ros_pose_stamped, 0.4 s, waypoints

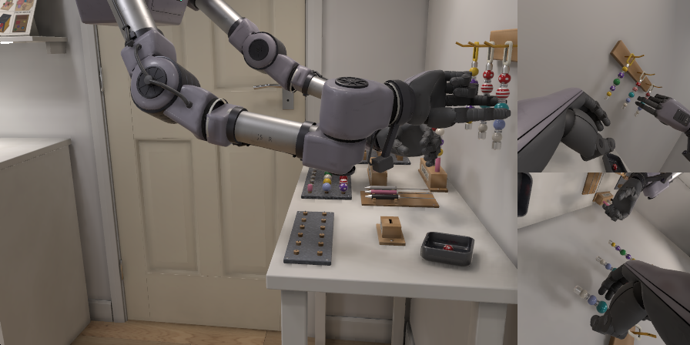R 699 -401 240, 98 -17 0, 17 98 0, 36, tips 15 21 124, 23 73 126, 5 72 125, -11 40 65, -27 38 59. L 620 -186 142, 0 -98 -19, -95 6 -29, 21, tips 15 -29 125, 22 -65 126, 5 -65 125, -12 -65 122, -32 -65 109. Base. Camera 481 -1140 338, -17 95 -25, 99 17 -2
right_pose: {position: {x: 0.6986, y: -0.4005, z: 0.2402}, orientation: {x: 0.060, y: 0.706, z: -0.062, w: 0.703}}
right_gripper: {position: 0.0360}
right_thumb: {thumb_x: 0.0153, thumb_y: 0.0214, thumb_z: 0.1243}
right_index: {index_x: 0.0228, index_y: 0.0726, index_z: 0.1257}
right_middle: {middle_x: 0.0050, middle_y: 0.0722, middle_z: 0.1255}
right_ring: {ring_x: -0.0113, ring_y: 0.0403, ring_z: 0.0650}
right_little: {little_x: -0.0271, little_y: 0.0378, little_z: 0.0588}
left_pose: {position: {x: 0.6195, y: -0.1861, z: 0.1418}, orientation: {x: 0.456, y: -0.623, z: 0.511, w: 0.377}}
left_gripper: {position: 0.0207}
left_thumb: {thumb_x: 0.0153, thumb_y: -0.0290, thumb_z: 0.1247}
left_index: {index_x: 0.0220, index_y: -0.0648, index_z: 0.1255}
left_middle: {middle_x: 0.0050, middle_y: -0.0647, middle_z: 0.1254}
left_ring: {ring_x: -0.0124, ring_y: -0.0651, ring_z: 0.1218}
left_little: {little_x: -0.0319, little_y: -0.0652, little_z: 0.1093}
base: {forward: 0.0000, left: 0.0000, turn_left: 0.000}

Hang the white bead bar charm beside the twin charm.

right_pose: {position: {x: 0.6650, y: -0.3945, z: 0.2400}, orientation: {x: 0.060, y: 0.706, z: -0.062, w: 0.703}}
right_gripper: {position: 0.0502}
right_thumb: {thumb_x: 0.0153, thumb_y: 0.0128, thumb_z: 0.1243}
right_index: {index_x: 0.0238, index_y: 0.0804, index_z: 0.1256}
right_middle: {middle_x: 0.0050, middle_y: 0.0805, middle_z: 0.1255}
right_ring: {ring_x: -0.0115, ring_y: 0.0404, ring_z: 0.0653}
right_little: {little_x: -0.0272, little_y: 0.0379, little_z: 0.0593}
left_pose: {position: {x: 0.6194, y: -0.1861, z: 0.1418}, orientation: {x: 0.456, y: -0.623, z: 0.511, w: 0.377}}
left_gripper: {position: 0.0204}
left_thumb: {thumb_x: 0.0153, thumb_y: -0.0299, thumb_z: 0.1242}
left_index: {index_x: 0.0220, index_y: -0.0647, index_z: 0.1251}
left_middle: {middle_x: 0.0050, middle_y: -0.0648, middle_z: 0.1254}
left_ring: {ring_x: -0.0126, ring_y: -0.0651, ring_z: 0.1218}
left_little: {little_x: -0.0318, little_y: -0.0655, little_z: 0.1093}
base: {forward: 0.0000, left: -0.0001, turn_left: 0.000}
